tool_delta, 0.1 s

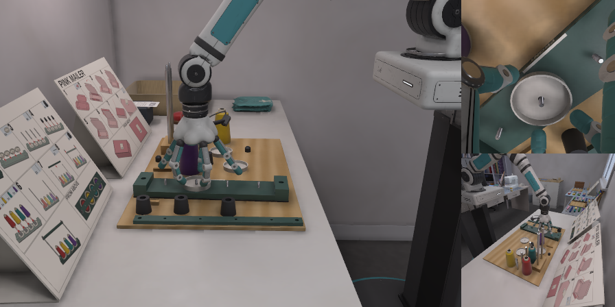R -80 414 966, 0 100 0, -18 0 -98, 71, tips 0 -44 146, 99 -32 141, 26 36 146, -24 34 146, -99 -32 141. Base. Camera 471, 0 35 94, 100 -1 0

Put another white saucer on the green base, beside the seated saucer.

R512472468500500492508t500497500i509497493m501502500r497504500l491497493 B500500500
